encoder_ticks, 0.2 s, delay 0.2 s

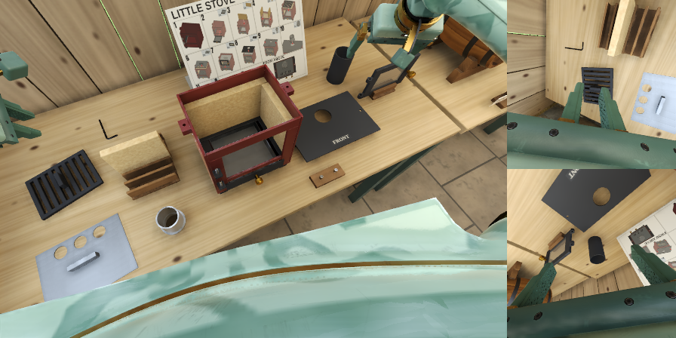R joints 43 62 -32 111 89 -111 88, 492 -402 291, 39 -14 -91, 33 94 0, 110. L joints 57 63 -50 126 95 -113 9, 456 305 312, 42 6 -91, -90 -13 -42, 23. Torso joints 399. Base. Head -14 64. Camera 108 -16 655, 43 -11 -90, -25 -97 0
2533,2758,1682,3315,3063,785,3046,110,2698,2764,1480,3483,3127,761,2145,23,399,0,0,2048,1884,2771

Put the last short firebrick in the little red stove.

2528,2764,1686,3317,3063,791,3043,110,2701,2763,1477,3488,3130,755,2153,23,399,15,43,2158,1884,2771
